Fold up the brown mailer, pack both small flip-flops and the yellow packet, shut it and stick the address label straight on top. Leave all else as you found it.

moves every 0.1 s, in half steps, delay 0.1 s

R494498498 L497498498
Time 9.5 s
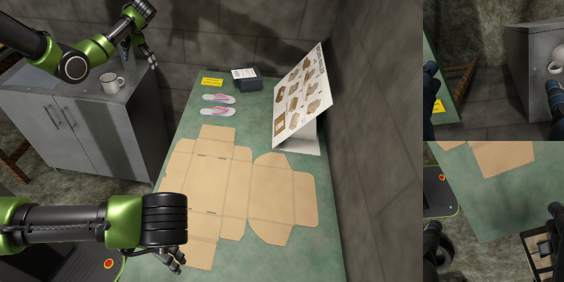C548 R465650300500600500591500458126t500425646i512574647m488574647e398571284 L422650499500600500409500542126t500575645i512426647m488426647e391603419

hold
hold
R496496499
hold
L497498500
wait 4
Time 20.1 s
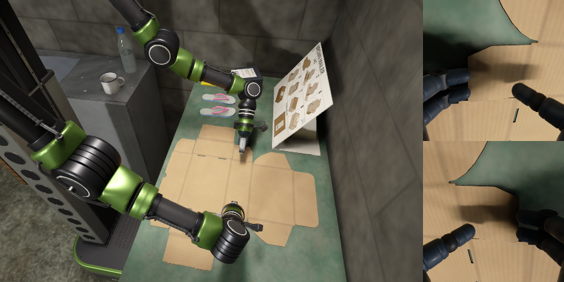C548 R515696332504598519482520404046t500471630i512534634m488534634e434607327 L530696413497598480482480404046t500529629i512466634m488466634e457606446

R502444544503500500500i500492497m500492497 L484444458i500509497m500509497
R504448558i500490497m500490497 L483448445i500511496m500511496
R508458570510500500500i500488496m500488496 L481458431492502504500i500512496m500513496
R509472582518500499500i500487497m500487497 L479472420482502504500i500512497m500513497
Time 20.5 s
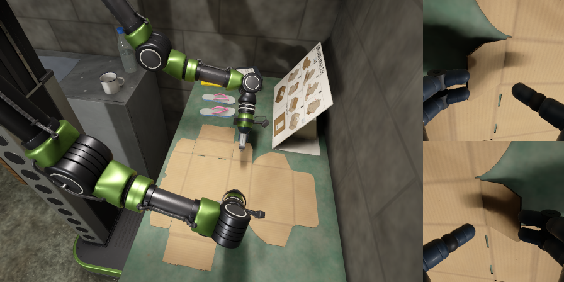C548 R516685339505598519482520404044t500471630i512532631m488532630e430609331 L529685406497598480482480404043t500529629i512469630m488469630e452609444

R510494584530498493500i500488498m500488498 L478494419469502505500i500510499m500510499
R507510578538498486500m500494501 L477510426459502502500m500505502
R504524565543498479500i500501503m500501504 L479522437454502498500i500499503m500499504
R500530554542498474500i500505504m500505505 L481530449452502492500i500494504m500495505
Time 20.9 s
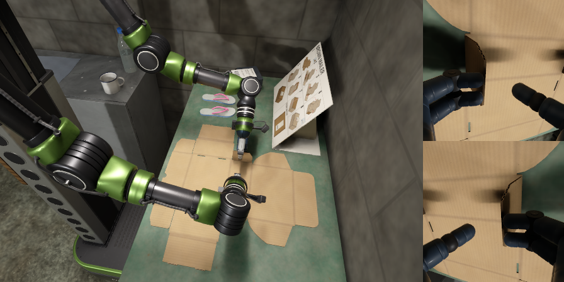C548 R518686352510592537485538409032t500471630i512520628m488520628e430610332 L526686393496592462481462409032t500529629i512480628m488480629e452609443

R502526544539498471500i500505503m500505503 L484526458454504488500i500493502m500495503
R497528538534498471500i500506502m500505502 L483530465458504486500m500494502
R497532530523498475500m500505502 L486532472468502486500i500496501m500494502
R498534526511498481500i500503500m500505501 L489532477481500486500m500495501
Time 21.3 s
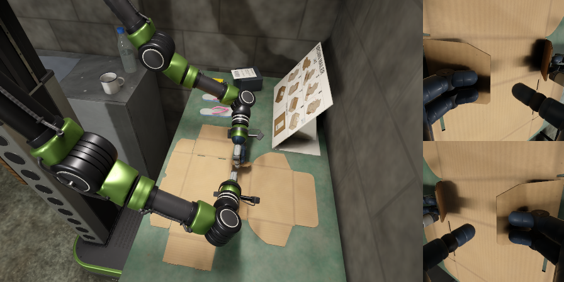C548 R519690360523580555494557418038t500471630i512526631m488525631e434607330 L524691386501581441476443422038t500529629i512473630m488475631e457606443

R501530518504500488500m500505501 L492528484491500488500m500496500
R499520512500500493500m500504500 L496520489i500499500m500496500
R497500500495500496500m500503500 L497502500504500495500
R493482490490502500500 L497482510510498497500
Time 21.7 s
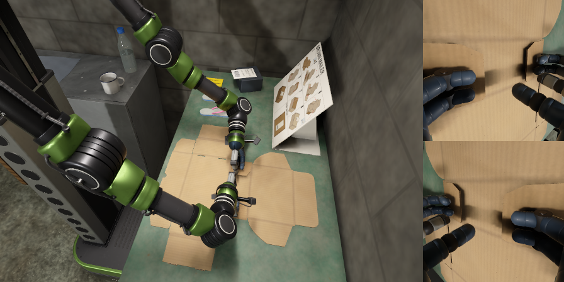C548 R519694362527579555497558419040t500471630i512527631m488528631e438605330 L524694384505579438473442423040t500529629i512472631m488472630e462603441

R493470482486502502500 L497468518512498497500
R491460478486504502500 L501458523514496498500
R492458477486504502500m500501500 L499458524515496496500m500499500
R490448463480504503500 L503448540521496495500
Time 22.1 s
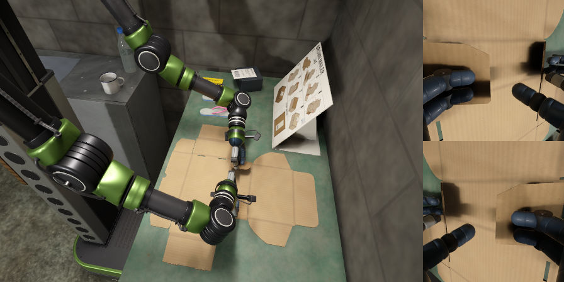C548 R518689358527583548495551414041t500471630i512527631m488530631e427611332 L524689388507583445473449418041t500529629i512472631m488470631e449610444

R488434439474506505500 L511434563528494493500m500501500
R479436415471506513500m500498500 L513434587533494499500m500502500
R468454399473506523500 L509454606533494509500
R457476394479504529500 L503476614531496518500
